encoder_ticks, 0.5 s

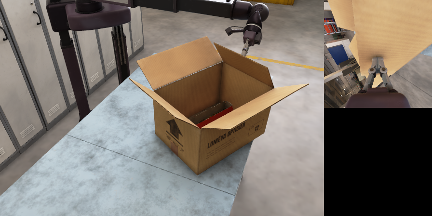R joints -40 208 230 -51 -90 0, 847 481 1175, 51 -59 -63, -40 48 -78, 0. Torso joints 797. Camera 1661 -111 1687, -75 24 -61, 33 94 -3
1588,208,230,1466,1025,2050,0,797

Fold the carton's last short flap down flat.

1657,207,228,1696,1026,2052,0,798
